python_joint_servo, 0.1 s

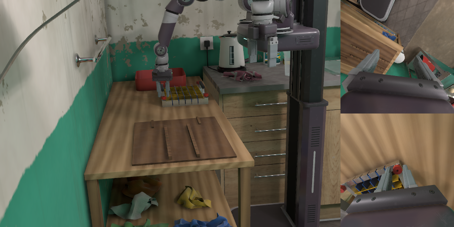R joints 0 70 14 75 -1 22 102, 502 -185 65, 0 0 -100, 98 -20 0, 32. L joints 63 0 33 118 0 29 -42, 187 434 317, -1 0 -100, -35 94 0, 94. Torso joints 917. Base. Camera 567 1740 571, -5 -95 -30, -100 7 -6
right.servo_j([-0.008, 1.218, 0.239, 1.312, -0.009, 0.376, 1.785])
right.gripper.move(0.032)
left.servo_j([1.096, -0.001, 0.581, 2.064, -0.005, 0.502, -0.734])
left.gripper.move(0.094)
torso.move(0.917)
base.move(0.000, 0.000, 0.000)

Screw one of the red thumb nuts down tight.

right.servo_j([-0.008, 1.248, 0.238, 1.287, -0.010, 0.371, 1.785])
